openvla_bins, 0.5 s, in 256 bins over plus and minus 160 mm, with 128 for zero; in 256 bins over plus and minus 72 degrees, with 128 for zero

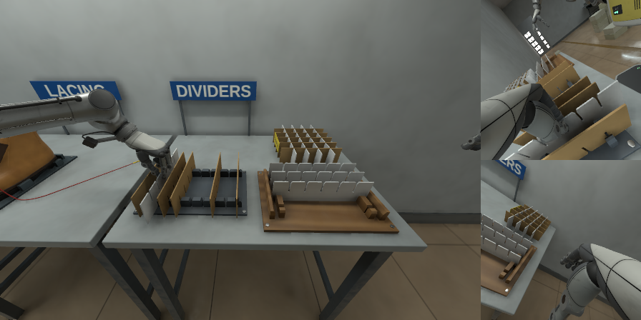R 512 -2 343, 0 84 55, 15 -54 83, 104, tips 9 -10 133, 25 112 135, 7 113 135, -11 113 131. L -258 49 575, 5 84 55, -100 4 4, 0, tips 18 -44 134, 18 -56 135, 7 -47 75, -11 -43 66. Base. Head 9 33. Camera 438, 0 -83 -55

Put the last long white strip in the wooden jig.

128 128 128 128 128 128 255 128 128 128 128 128 128 128 128 128 128 128 128 138 76 91 128 126 127 0 128 128 128 128 128 128 128 128 124 128 127 125 128 128 128 128 128
